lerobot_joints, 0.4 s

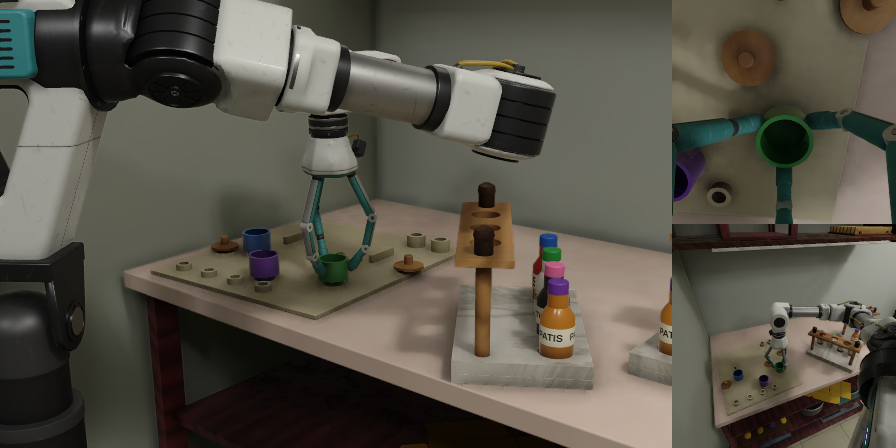R joints 52 67 -53 111 -104 95 6, 435 -306 40, 0 0 -100, -85 -53 0, 42, tips 0 -27 199, 24 14 199, -24 14 199. Torso joints 370. Base. Camera -901 -482 467, 96 12 -26, 12 -99 -3
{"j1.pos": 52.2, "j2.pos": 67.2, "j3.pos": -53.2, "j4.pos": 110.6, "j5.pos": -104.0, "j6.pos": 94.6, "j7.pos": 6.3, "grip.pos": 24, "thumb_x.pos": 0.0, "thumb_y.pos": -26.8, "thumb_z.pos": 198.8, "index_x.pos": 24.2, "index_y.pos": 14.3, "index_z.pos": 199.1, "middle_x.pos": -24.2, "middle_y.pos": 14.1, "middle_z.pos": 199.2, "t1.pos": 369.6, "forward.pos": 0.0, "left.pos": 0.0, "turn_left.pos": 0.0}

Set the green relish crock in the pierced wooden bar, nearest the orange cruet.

{"j1.pos": 54.6, "j2.pos": 68.3, "j3.pos": -51.2, "j4.pos": 112.0, "j5.pos": -101.0, "j6.pos": 98.1, "j7.pos": 9.6, "grip.pos": 16, "thumb_x.pos": 0.0, "thumb_y.pos": -15.8, "thumb_z.pos": 195.9, "index_x.pos": 8.9, "index_y.pos": 5.4, "index_z.pos": 194.4, "middle_x.pos": -8.9, "middle_y.pos": 5.3, "middle_z.pos": 194.6, "t1.pos": 369.6, "forward.pos": 0.0, "left.pos": 0.0, "turn_left.pos": 0.0}
